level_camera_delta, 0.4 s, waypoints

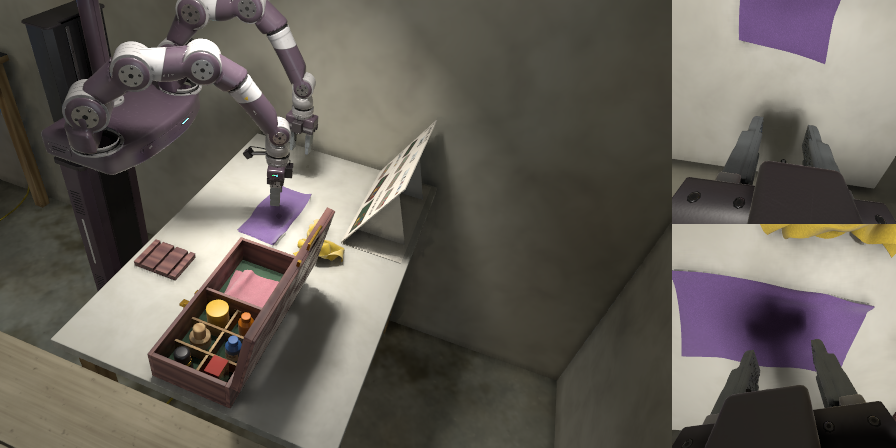R -79 968 1222, 0 100 0, -3 0 -100, 58. L -20 932 1441, 1 100 0, -94 1 35, 44. Base. Camera 1060, 7 66 75, 99 -11 0

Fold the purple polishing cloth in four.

R501506521500530499500 L496497509500500500500 B500500500
